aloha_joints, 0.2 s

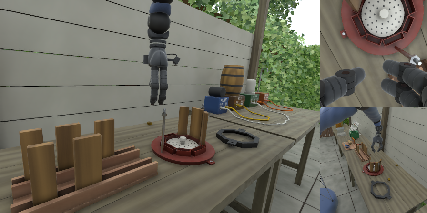R joints -19 121 5 109 -64 23 2, 601 -638 199, -2 2 -100, -48 87 2, 24, tips 0 -24 176, 15 22 178, -15 22 178. Torso joints 642. Base. Camera 409 -43 297, 27 -94 -20, -96 -29 6
[-0.338, 2.119, 0.088, 1.905, -1.124, 0.405, 0.037, 0.16, 0.000, -0.024, 0.176, 0.015, 0.022, 0.178, -0.015, 0.022, 0.178, 0.642, 0.000, 0.000, 0.000]

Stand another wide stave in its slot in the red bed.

[-0.424, 2.172, 0.169, 1.919, -1.071, 0.412, 0.015, 0.16, 0.000, -0.024, 0.176, 0.015, 0.023, 0.178, -0.015, 0.022, 0.178, 0.642, 0.000, 0.000, 0.000]
